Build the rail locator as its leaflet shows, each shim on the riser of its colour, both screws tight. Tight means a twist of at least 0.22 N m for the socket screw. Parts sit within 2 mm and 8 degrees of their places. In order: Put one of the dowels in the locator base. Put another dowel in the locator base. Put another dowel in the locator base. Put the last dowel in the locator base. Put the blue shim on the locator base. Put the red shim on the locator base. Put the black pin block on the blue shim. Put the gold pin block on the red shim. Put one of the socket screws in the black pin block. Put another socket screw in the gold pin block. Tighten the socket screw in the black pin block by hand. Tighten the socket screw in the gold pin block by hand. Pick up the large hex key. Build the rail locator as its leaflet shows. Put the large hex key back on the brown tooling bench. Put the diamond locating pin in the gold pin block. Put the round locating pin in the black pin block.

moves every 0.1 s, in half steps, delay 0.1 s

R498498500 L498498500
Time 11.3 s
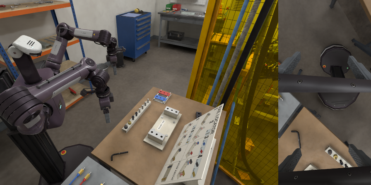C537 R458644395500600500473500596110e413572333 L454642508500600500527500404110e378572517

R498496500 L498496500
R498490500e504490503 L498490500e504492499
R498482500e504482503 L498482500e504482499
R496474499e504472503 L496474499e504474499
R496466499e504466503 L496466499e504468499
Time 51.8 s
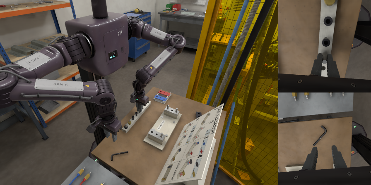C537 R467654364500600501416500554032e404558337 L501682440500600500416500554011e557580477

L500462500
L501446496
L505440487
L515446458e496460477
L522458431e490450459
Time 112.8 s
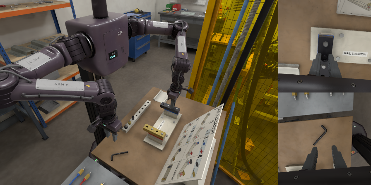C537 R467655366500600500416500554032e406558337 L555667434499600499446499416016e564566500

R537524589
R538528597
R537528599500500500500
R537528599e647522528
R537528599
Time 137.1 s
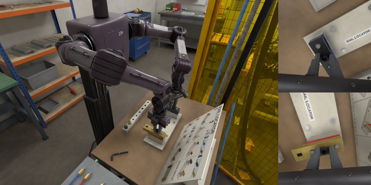C537 R525668386500600500581500441021e476552353 L555668434500600500413500450020e563574503

R498500500500436498500e500500500 L498500502500434500500
R498498500500472500500 L498498502500472500500e501500496
L498498502
hold
R498500502500502500479 L498498500500500500480
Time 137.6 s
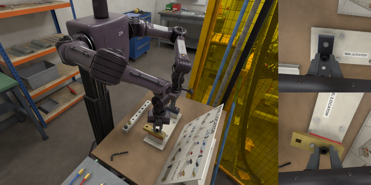C537 R525668385500600500599500486021e476551353 L555668434500600500446500416020e563574503

hold
hold
R498498500
hold
hold
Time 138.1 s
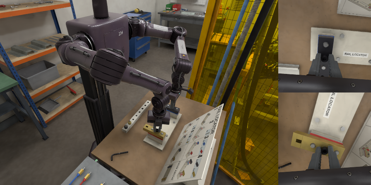C537 R525668386499600500599501485015e477551353 L555668434500600500446500416015e563574503

hold
R500498500498520498500 L498500502500520500500
R500498500498550498500 L498500502500552500500
R500498500500578500500 L498500502500578500500
R500498500500596500500 L498500502500596500500
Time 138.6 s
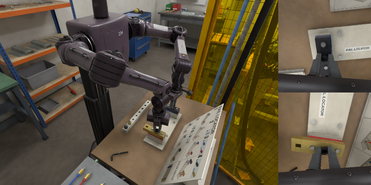C537 R525668386500600500592500460015e476553352 L555668434500600500426500433015e563574502

R500498500500606500500 L498500502500604500500e503478486
R500498500500608500500 L498500502500606500500
R502498500500608498500 L498500502500608500500
R502498500500608498500 L498500502498608500500e502478490
R502498500500608500500 L498500502498608500500
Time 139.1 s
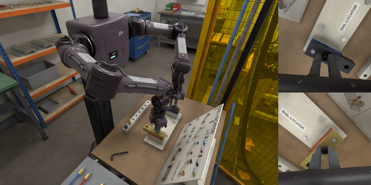C537 R525668386500600500506500400015e472563349 L555668434500600500407500536015e564567500

R502498498500608500500e495524497 L498500502500606498500
R502498498500608498500 L498500502500606498500
R502498498498608498500 L498500502500606500500
R502498498498608500500 L498500502500608500500e499474484
R502498498500608498500 L498500502500608500500
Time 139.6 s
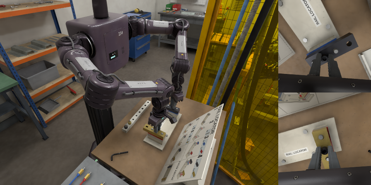C537 R525668386499600500418499443015e470570347 L555668434500600500482500598015e564561497

R502498498500608498500 L498500502500608500500
R502498498500608500500e498516502 L498500502500608500500
R500498498500608500500e505496503 L498500502500606500500
R500498498498608500500 L498500502498606500500
R500498498498608500500e504500503 L498500502498608500500e498490491
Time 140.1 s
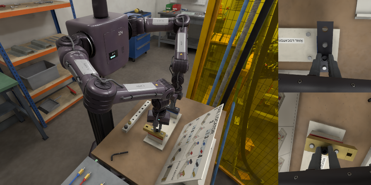C537 R525668386500600501405500531015e468573347 L555668434500600500567500574015e563556494

R500498498500608500500 L498500502500608500500e499496494
R500498498500608500500e504500503 L498500502500606500500e499502496
R500498498500608500500e502498500 L498500502500606500500
R500498498500608500500e502502502 L498500502500608500500e498502498
R500498500500610500500e504498503 L498500502500608498500e501512504
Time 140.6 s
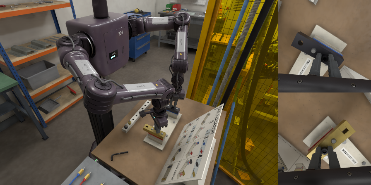C537 R525668386500600500477500597015e468574347 L555668434500600500598500480015e563553492

R500498500500602500500 L498500502500600500500e500508498
R500498500500592500500 L498500502500592500500
R500498500500566498500 L498500502500564500500e499502494
R500498500500530498500 L498500502500528500500
hold
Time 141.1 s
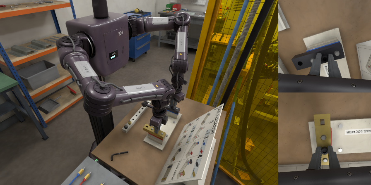C537 R525668386500600500553500585015e467576347 L555668434500600500556500417015e563553493

hold
R500498500500498500510 L498498502500500500510
R500498500500498500506 L498498502500500500506
hold
hold
R500498500498500498500
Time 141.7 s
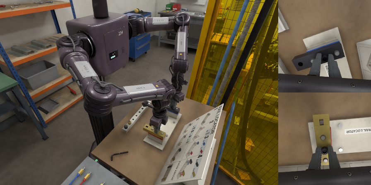C537 R525668386499600500554500584018e467576347 L555668434500600500555500416021e563554493

hold
hold
hold
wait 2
R498498502500492500500 L498500500500492500500
R498498502500466500500e506488501 L498500500500464500500
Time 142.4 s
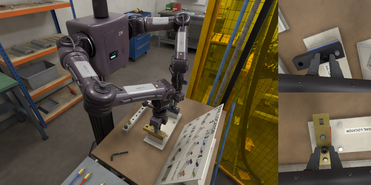C537 R525668386500600500553500585021e467576347 L555668434500600500556500417021e563554493

R498498502500436500500 L498498502500434500500
R498498502500412500500 L500498502500412500500
R498498502500398500500e513476505 L500500502500400500500
R498500500500392500500 L498500502500394500500
R498498500500394498500 L498498502500392500500
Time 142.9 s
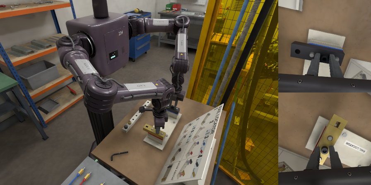C537 R525668386500600500492500600021e469571347 L555668434500600500594500467021e564559496

R498498500500394500500 L498498502500392500500
R498498500498392500500e515472509 L496498499500394500500e501522504
R498498502500392498500 L498500502500394500500
R496498501500394500500 L498498502500392500500
R496500501498394500500e516474509 L498498502502392500500
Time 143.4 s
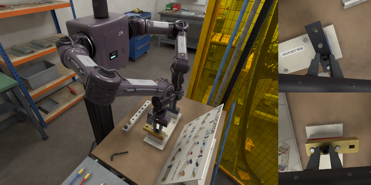C537 R525668385500600500406500535021e472563348 L555668434500600499570501571021e564567500

R500500502500392498500 L498498500502392500500
R498498500500392500500 L498500500500394500500
R498498500500394500500e516470513 L498500502500394500500e498518502
R498498502500394498500 L498498502500392500500
R498498500500394498500 L498498500500394500500
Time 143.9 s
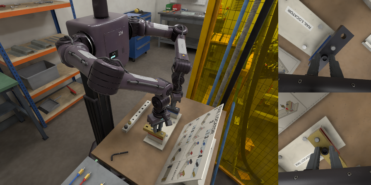C537 R525668386500600500421500439021e475555351 L555668434500600500476500597021e563572502

R496498499500392500500 L496500501500394500500e498512498
R496498499500392500500e508490510 L498500502500392500500e501496496
R498498500500392498500e504506503 L498498500500392500500
R498500502500394498500e502504500 L498498500500392500500e500502492
R498500502498394498500e504502503 L496498501500394500500e501498496
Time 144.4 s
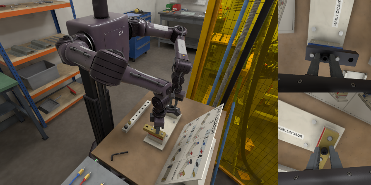C537 R525668386500600500512500401021e476552353 L555668434500600499404500529021e563574502

R498498502498392500500e502506500 L498498502500394500500
R498496500500392500500 L498498502500392502500e499502494
R498500500500396500500e502502502 L498500500500394502500e499500494
R498500500500404500500 L498498500500404500500
R496500499500420500500e497508495 L498498502500420500500
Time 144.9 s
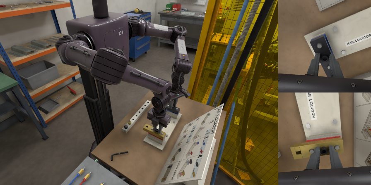C537 R525668386500600500590500457021e477551353 L555668434500600499424499435021e563575503

R498498502500452500500 L498498502500454500500
hold
R498498500 L498498500500498500500
hold
hold
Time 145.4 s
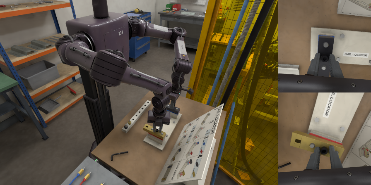C537 R525668385500600500599500485021e476552353 L555668434500600500446499416021e563576503

R498498502500500498479 L498500502500500500479
hold
R498498500500500500500
R498500500 L498498500
L498498500
hold
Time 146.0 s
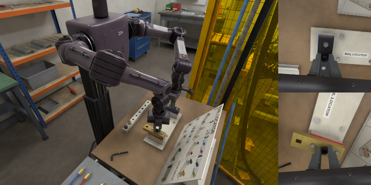C537 R525668386500600500599500485015e476552353 L555668434500600500446499416015e563576503

R500500500500508500500 L498498500500508500500
R500500500500536500500 L498498500500536500500
R500500500500566500500 L498498500500566498500
R500500500500588500500 L498498500500588498500e504480491
R500500500500602500500 L498498500500600500500
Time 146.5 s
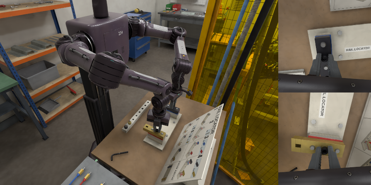C537 R525668386500600500588500453015e475556351 L555668434500600500420500439015e563573502

R500500500500608500500 L498498500500606500500
R500500500500608500500 L498498500500608500500e503478486
R500500500500608500500 L498498500500606500500
R502500500500610498500 L498498500500606500500
R502500500500610498500 L498498500498608500500e501478486
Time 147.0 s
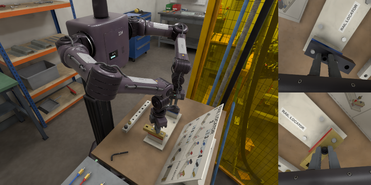C537 R525668386499600500517500401015e472563349 L555668434500600500403500525015e564569500

R502500500500608500500 L498498500498608500500
R502500500500610500500 L498498500500608500500
R502500500500608498500 L498498500500606498500
R502500498500608498500e494522499 L498496500498606500500e499474485
R500500498500610500500 L498496502498606500500
